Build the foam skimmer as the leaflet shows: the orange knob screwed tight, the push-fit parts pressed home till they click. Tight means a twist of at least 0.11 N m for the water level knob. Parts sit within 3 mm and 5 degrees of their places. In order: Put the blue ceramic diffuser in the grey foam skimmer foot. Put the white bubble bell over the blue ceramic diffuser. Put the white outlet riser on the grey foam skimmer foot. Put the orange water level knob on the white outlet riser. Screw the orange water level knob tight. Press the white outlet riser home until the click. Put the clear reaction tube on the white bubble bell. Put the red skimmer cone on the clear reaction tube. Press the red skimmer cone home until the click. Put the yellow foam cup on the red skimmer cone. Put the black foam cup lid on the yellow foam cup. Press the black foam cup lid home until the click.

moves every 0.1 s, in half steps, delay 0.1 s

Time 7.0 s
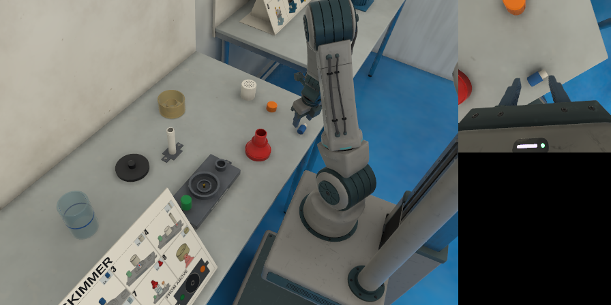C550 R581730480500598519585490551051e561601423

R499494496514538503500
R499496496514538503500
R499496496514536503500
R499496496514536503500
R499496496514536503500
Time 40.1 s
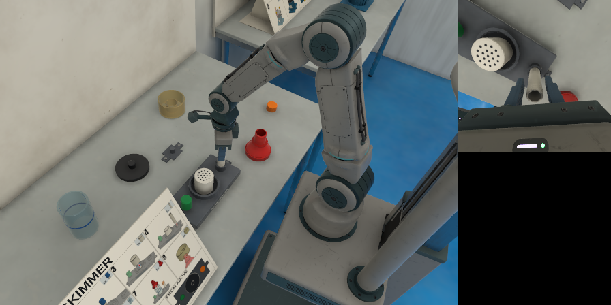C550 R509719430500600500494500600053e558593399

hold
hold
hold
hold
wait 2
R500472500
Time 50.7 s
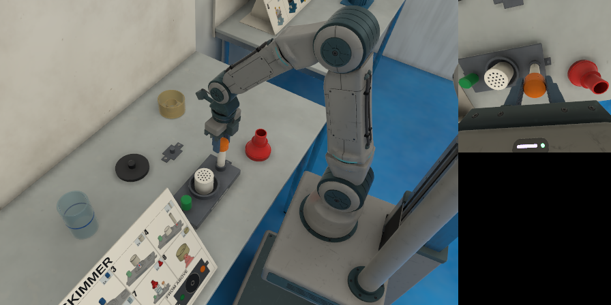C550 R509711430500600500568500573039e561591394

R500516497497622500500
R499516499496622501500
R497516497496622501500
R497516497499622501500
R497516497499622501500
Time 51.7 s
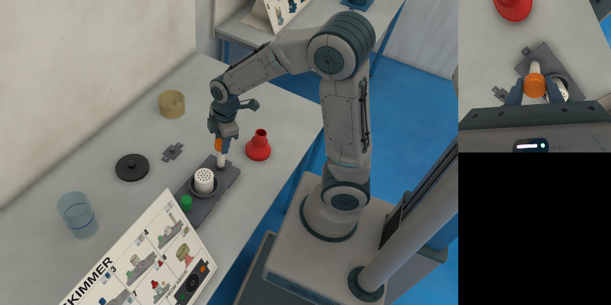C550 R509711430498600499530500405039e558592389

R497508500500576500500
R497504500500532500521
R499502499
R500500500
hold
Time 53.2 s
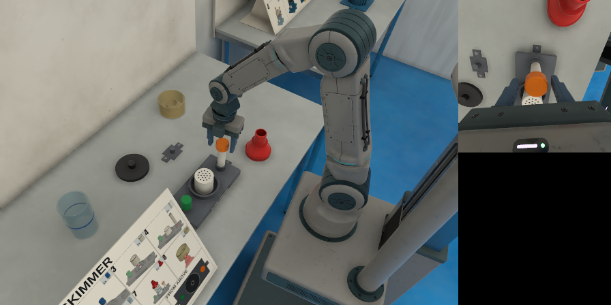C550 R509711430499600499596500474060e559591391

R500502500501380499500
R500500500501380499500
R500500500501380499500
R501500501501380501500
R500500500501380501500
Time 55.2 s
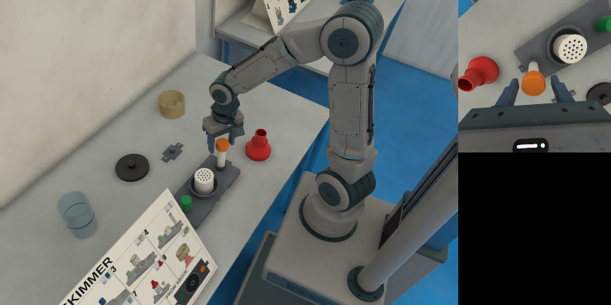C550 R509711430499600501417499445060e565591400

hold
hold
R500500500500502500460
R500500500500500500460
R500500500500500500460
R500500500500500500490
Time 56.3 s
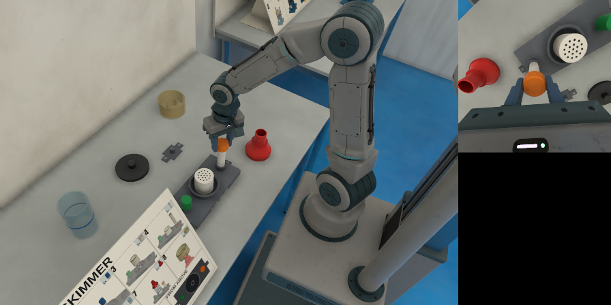C550 R509711430499600501411499454039e565591400

R499514499496620501500
R497514497494622503500
R496514498497622503500
R496514498497622503500
R496514498497622503500
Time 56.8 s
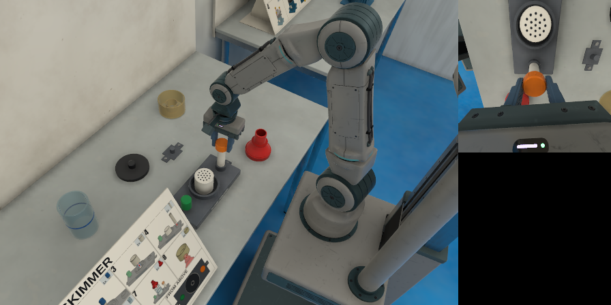C550 R509711430499600501414499551039e563591397

R497514500497622503500
R496512501497622503500
R496512501497622503500
R497512500497622503500
R497512500496622501500
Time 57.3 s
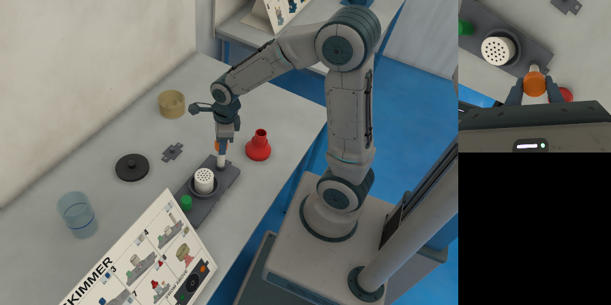C550 R509712430498600500501500600039e562591395

R499512499496622501500
R499512499496622501500
R499512499496622501500
R499510499494622503500
R497510497494622503500
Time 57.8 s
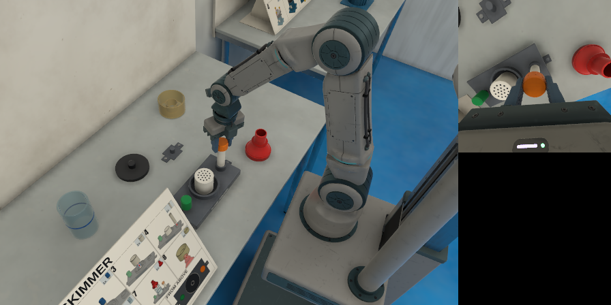C550 R509712430498600502587501549039e560591392

R497510497494624503500
R496510498496622504500
R496510498496622504500
R496510498497622506500
R496510501498624504500
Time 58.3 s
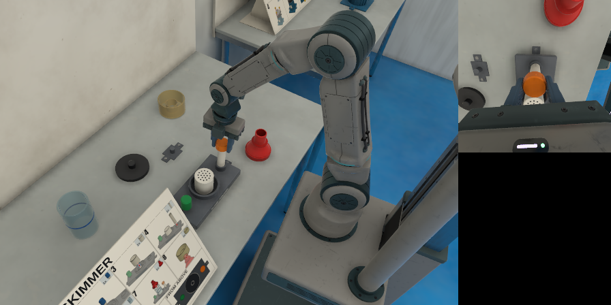C550 R509712430499600501586501449039e558592390

R496508501498622504500
R497508503498622504500
R499508501498622504500
R499506501500598503500
R499500501500554500500
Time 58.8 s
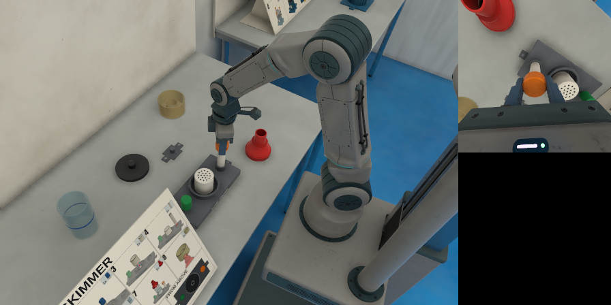C550 R509712430498600501500501400039e556592387

R499498501500518500521
hold
R500498500
hold
R500500500500474500500
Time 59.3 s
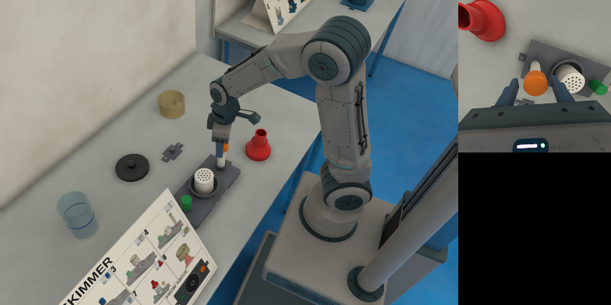C550 R509712430498600501486501401060e555592386

R500500500503430500500
R500500500503396500500
R501500499503382500500
R500500500501380499500
R500500500504378499500
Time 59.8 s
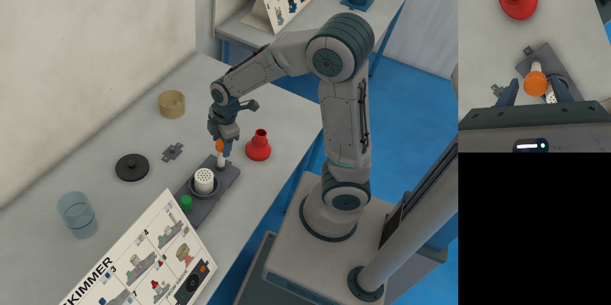C550 R509712430497600502554503416060e557592388

R500500500504378499500
R501500499503380500500
R500500500501380499500
R500500500501380499500
R499500499504378499500
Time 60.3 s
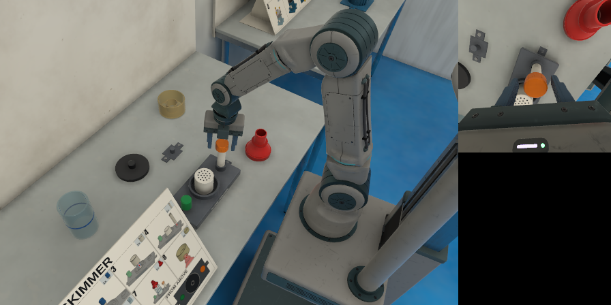C550 R509712430497600501600503505060e560591391

R500500500504380499500
R500500500503380500500
R500500500501380499500
R500500500503380500500
R500500500504380499500
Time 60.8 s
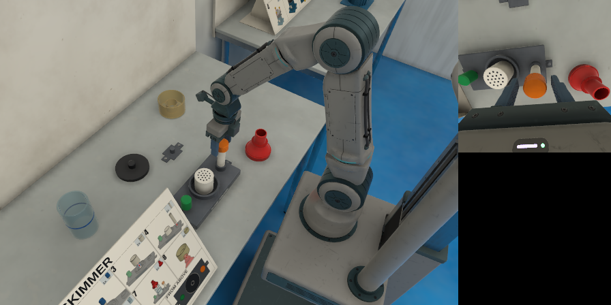C550 R509712430497600500546501589060e561591393

R500500500504378499500
R500500500504378499500
R501500499503380500500
R501500499503380500500
R500500500503380500500
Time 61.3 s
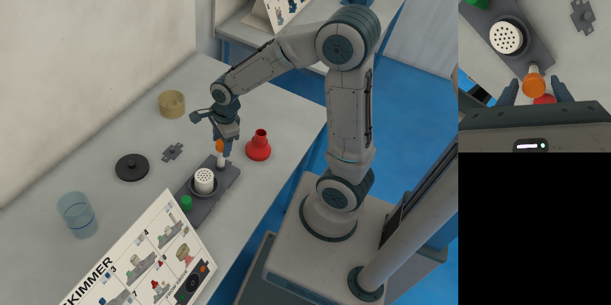C550 R509712430498600500446499584060e562591396

R500500500504380499500
R500500500504380499500
R500500500504378499500
R500500500503378500500
R500500500503380500500
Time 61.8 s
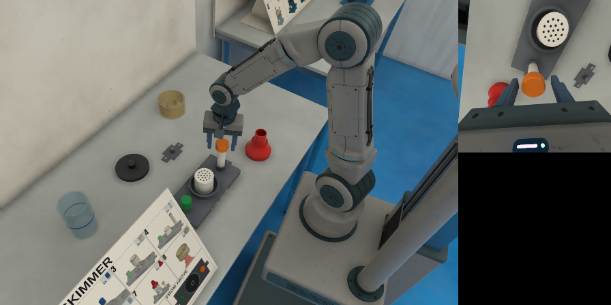C550 R509712430499600501400499495060e564591398

R500500500501406499500
R500500500501450499500
R500500500500484500500
R500500500
hold
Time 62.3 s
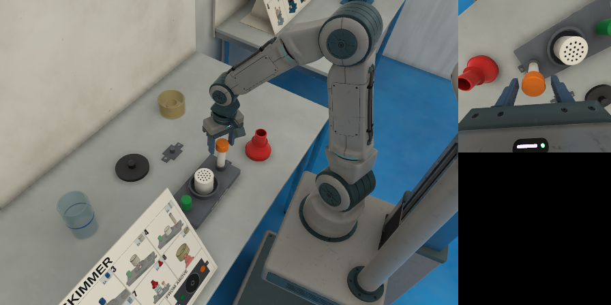C550 R509712430499600501417499444060e565591399

R499500501500502500460
R500500500500502500460
R500500500500500500460
R500500500500500500490
R500502500500500500490
R500508500500500500490
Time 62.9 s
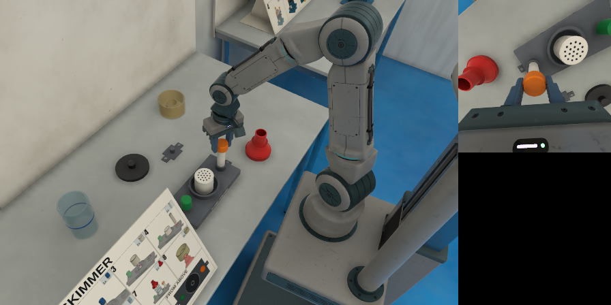C550 R509712430499600501417499445039e565591400

R500514500500508500500
R500516500499546501500
R499516499497590500500
R499514499496616501500
R497514497496622501500
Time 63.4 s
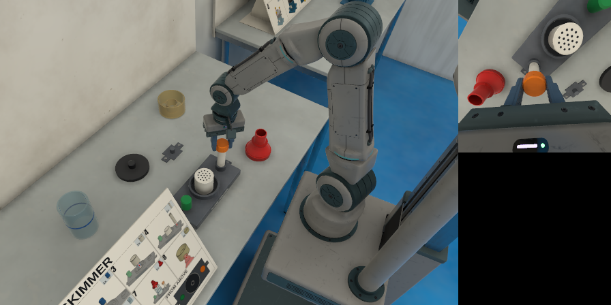C550 R509712430499600501402500481039e564591399

R497514497496622501500
R496514498496622501500
R496514498497622503500
R496514498497622503500
R496514498497622503500
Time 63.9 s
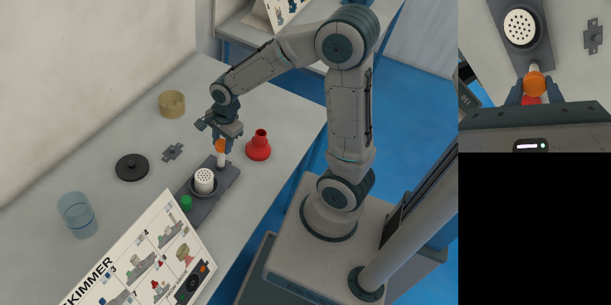C550 R509712430499600500434499575039e562592397

R497512500497622503500
R497512500496622501500
R497512500496622501500
R497512500496622501500
R499512499496622501500
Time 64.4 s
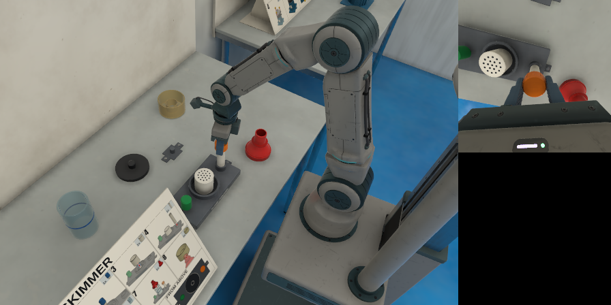C550 R509712430497600501532500595039e561591394

R499512499496624501500
R499512499494624503500
R497510497494622503500
R497510497494622503500
R496510498494622503500
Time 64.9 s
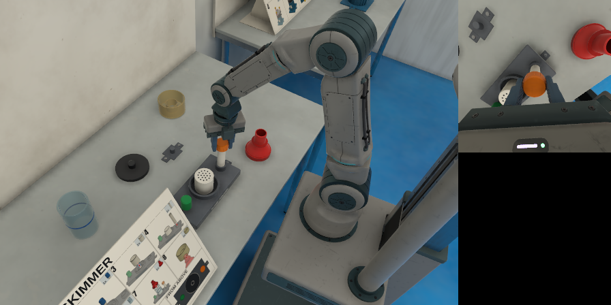C550 R509713430498600502598501520039e559591391

R496510498494622505500
R494510500497622506500
R496510501498622504500
R496510501498624504500
R497508503498624504500
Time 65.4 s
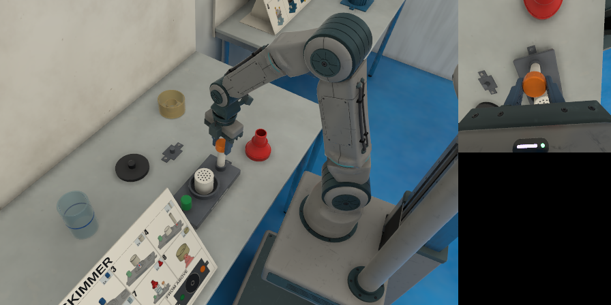C550 R509713430499600501566502425039e556592388

R499508501498622504500
R499508501499614501500
R499504501499576501500
R499498501500534500521
hold
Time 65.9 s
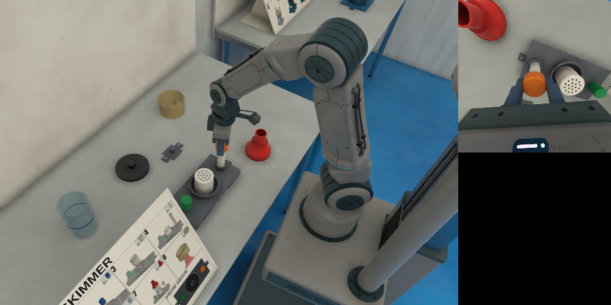C550 R509713430499600501488501401041e554593385

R500498500
hold
R500500500501492501500
R500500500501456501500
R500500500503414500500
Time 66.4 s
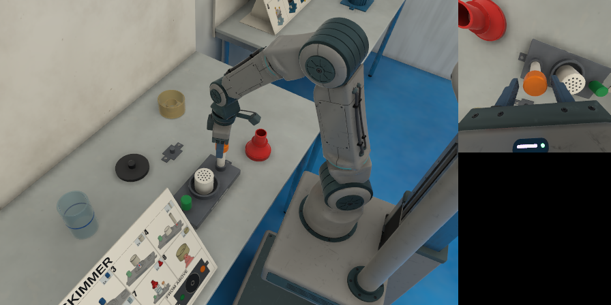C550 R509713430498600502490502400060e554592385

R500500500501390499500
R500500500503384500500
R500500500503384500500
R501500499503384500500
R500500500504386499500
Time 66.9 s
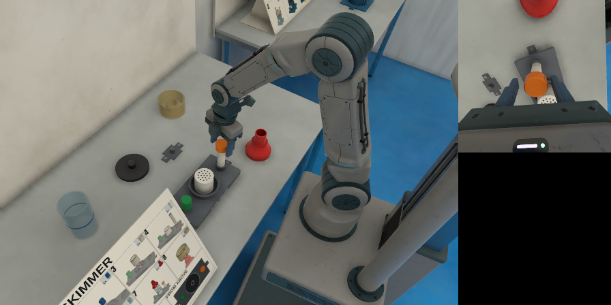C550 R509712430497600502575503434060e557592388

R500500500504386499500
R500500500503384500500
R500500500501384499500
R500500500503384500500
R500500500504386499500
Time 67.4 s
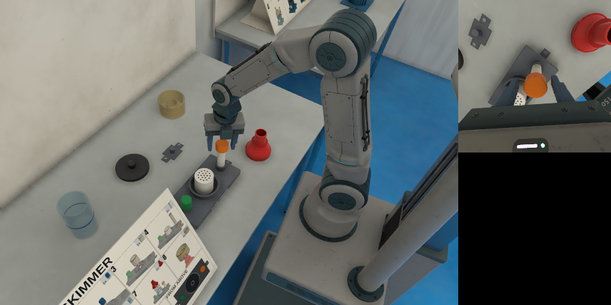C550 R509712430497600500596503528060e559591391

R500500500504386499500
R500500500504384499500
R500500500503384500500
R501500499503384500500
R500500500503384500500
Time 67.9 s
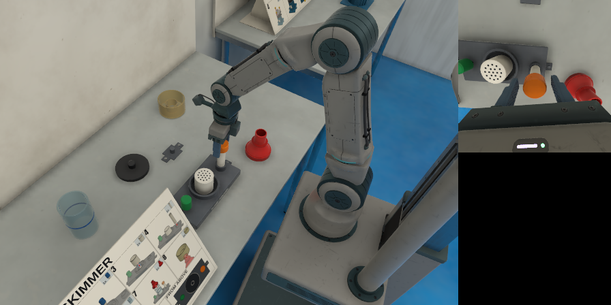C550 R509712430497600500529501596060e561591393

R500500500504384499500
R500500500504386499500
R500500500504386499500
R500500500503386500500
R500500500503384500500
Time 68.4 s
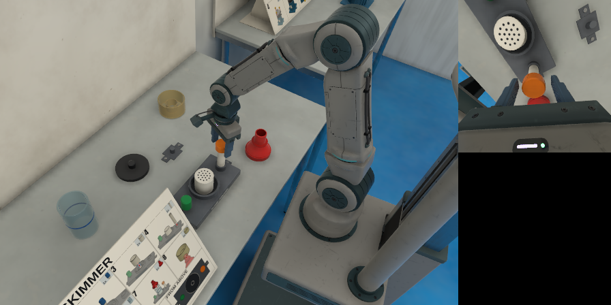C550 R509712430498600500435499576060e562591396

R501500499503384500500
R500500500504384499500
R500500500504384499500e501500501
R500500500503392500500
R500500500503430500500
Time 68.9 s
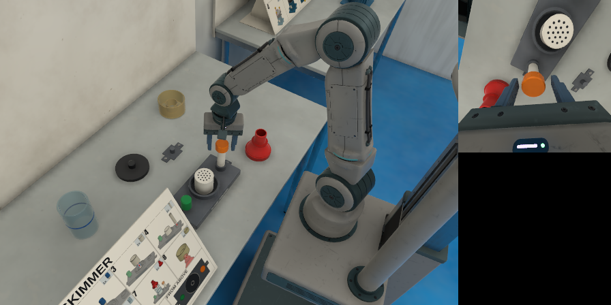C550 R509713430499600501401499486060e563592398

R501500501500470500500
hold
hold
hold
R500500500500502500460
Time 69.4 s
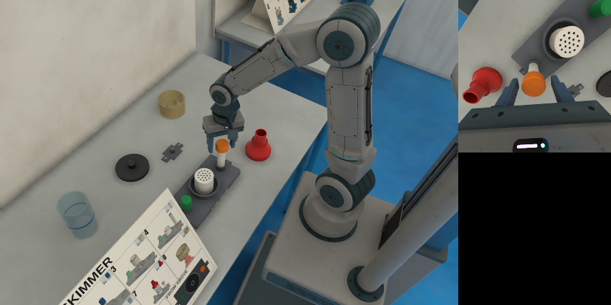C550 R509713430499600500407499464060e563592398

R500500500500502500460
R500500500500500500460
R499500499500500500490
R500504500500500500490
R500510500500500500490
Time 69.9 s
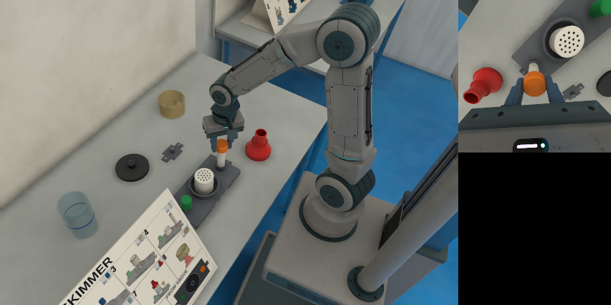C550 R509713430499600501406499465039e563592398

R500516500
R500522500
R497526500
R497528500
hold
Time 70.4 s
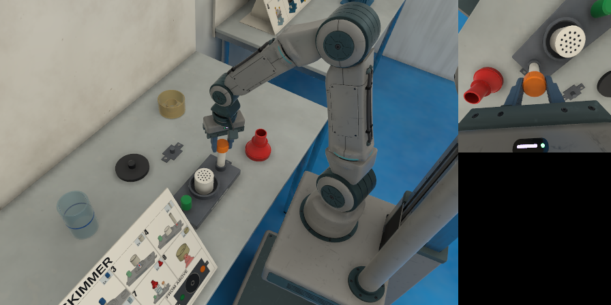C550 R509713430499600501406500465039e563592399

hold
R497532500
R497540500
R497538500499522501500
R497528497497558503490
R497526497497588503490
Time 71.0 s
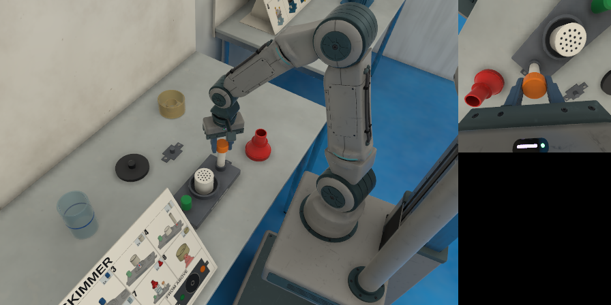C550 R509714430500600501403500474038e562592399

R496528498497600503490
R496530498496602504500
R496530498496602504500
R496530498496602504500
R494530500497602503500
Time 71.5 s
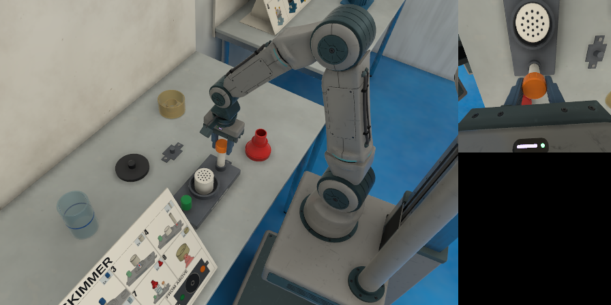C550 R510714430500600501417499555038e560592397

R494530500497602503500
R494530500497602503500
R494530500497602503500
R494530500496602501500
R494530500496602501500
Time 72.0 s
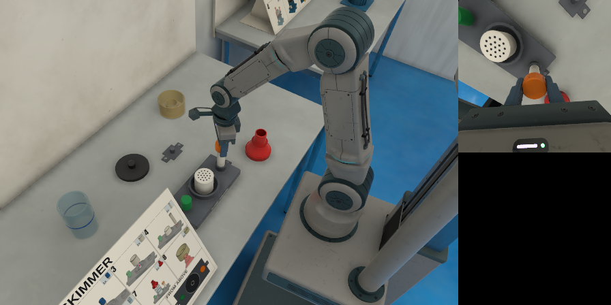C550 R509714430498600500488500599039e559592394

R496530498497602500500
R496530498497602500500
R496530498494602500500
R497530500493602501500
R497530500494602500500
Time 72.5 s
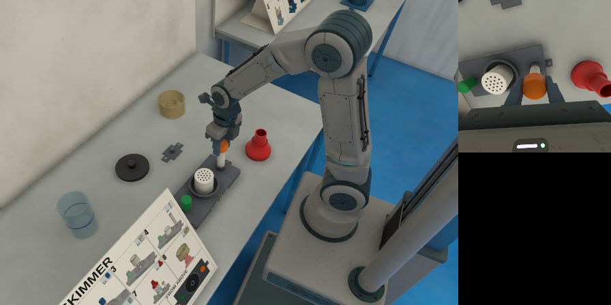C550 R509715430497600501569501573039e557592392

R497530500494602500500
R496526498496602501500
R496526498494602503500
R496528498496602504500
R496526498497602503500
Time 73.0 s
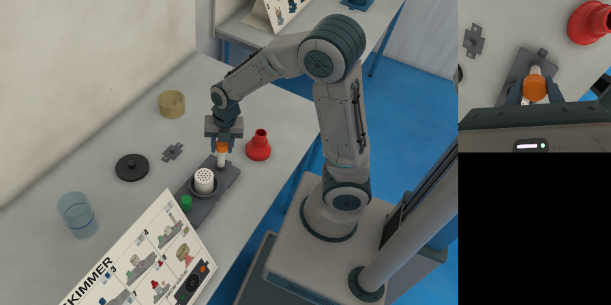C550 R509716430498600500600502494039e554593389

R496522501498602504500
R496522501498602504500
R497524503500602503500
R497526503499600501500
R497524503499598501500
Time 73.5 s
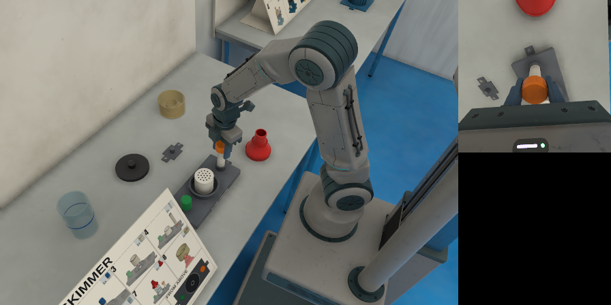C550 R509718430498600500560501420039e550594385

R498522504501594501490
R498524504501592501490
R498526504500584500490
R498526504500554500500
R500524503
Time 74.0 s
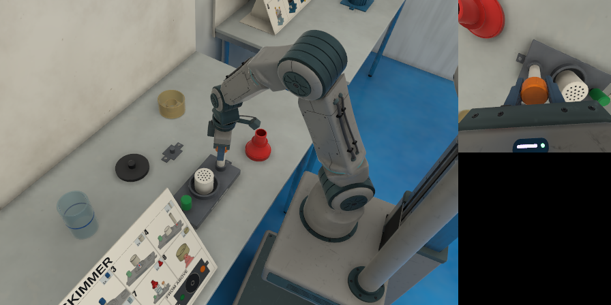C550 R509719430497600500489500401038e544596380

R500524503
R500526503
hold
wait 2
R499502501
hold
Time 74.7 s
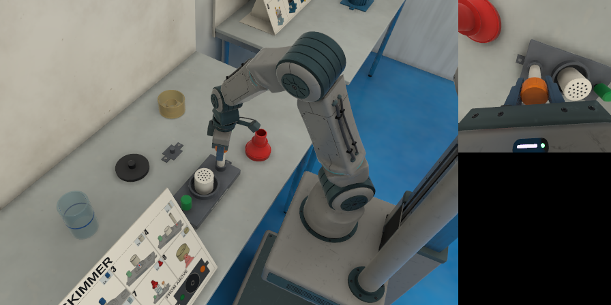C550 R509719430497600501485500401038e544597380

hold
hold
R500500500500500500500
hold
hold
hold
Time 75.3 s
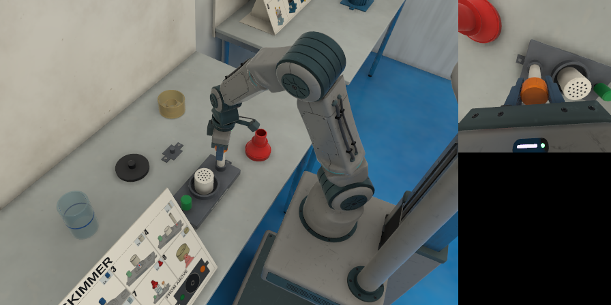C550 R509719430498600501485500401038e544596379

R499500501500500500521
R500502500
R501504501
hold
R501502501500498500500
R500500500503474500500
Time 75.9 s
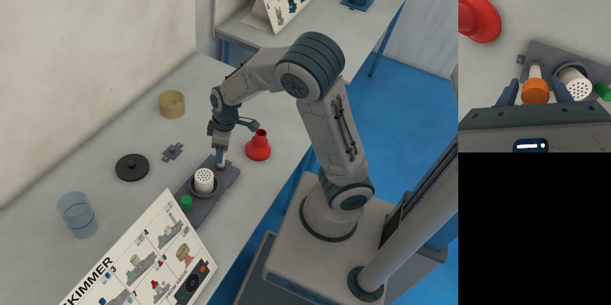C550 R509719430498600501485500401059e544597379

R500500500503442500500
R500500500503420500500
R500502500503412500500
R500502500504412499500
R500500500504416499500
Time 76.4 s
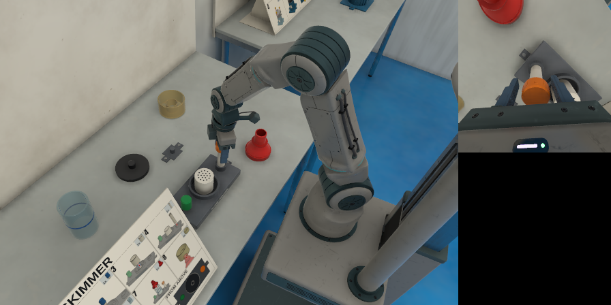C550 R509719430497600502533503406059e547595383

R500500500501442499500
R500500500500474500500
R499500499500494500500
R500500500
hold
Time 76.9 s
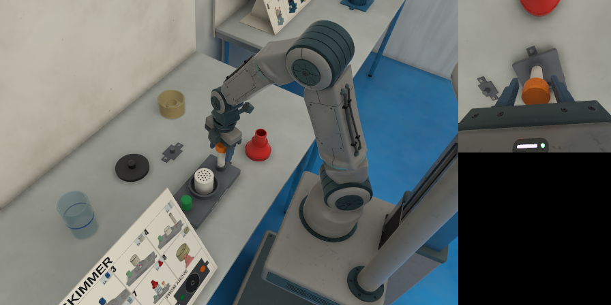C550 R508719430497600502569504427059e549595385

R501500501500500500460
R500500500500500500460
R500500500500500500460
R499502501
R499506501
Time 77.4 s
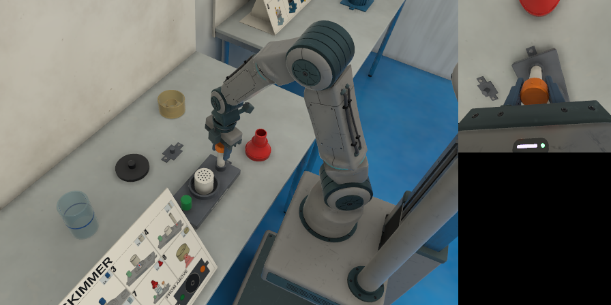C550 R509719430497600502569503428039e549595385

R499512501
R499518501
R499522501
R497522503
R497524503501500501500
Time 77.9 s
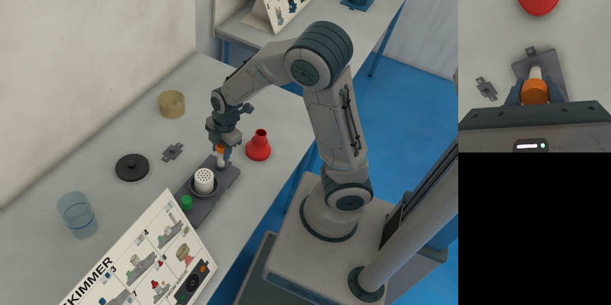C550 R509720430497600501569503427039e548595386

R497526503
R497526503
R497530503
R497536503
R497538503501512501500
R499534501499542501500
R497520503499570501500
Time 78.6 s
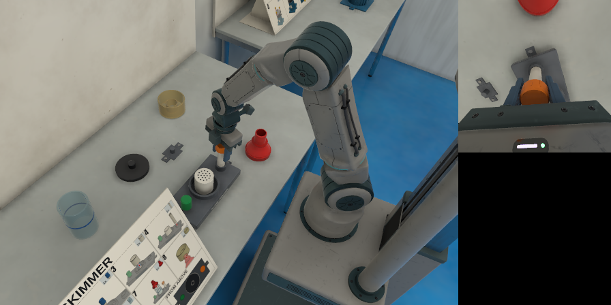C550 R509721430497600501566503425040e546596386

R497516503500584503500
R497518503499588501500
R498522504497590503500
R498524504499576501500
R500524503500544500500
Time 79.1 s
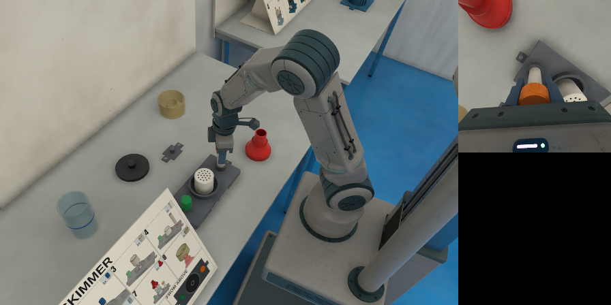C550 R509723430496600500505500400038e542598382

R499524501
hold
hold
R499500501
R500500503500502500521
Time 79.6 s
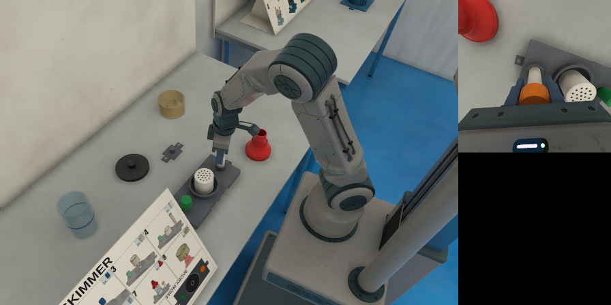C550 R508723430496600501487500401039e541598381

R500498503500502500500
hold
hold
hold
hold
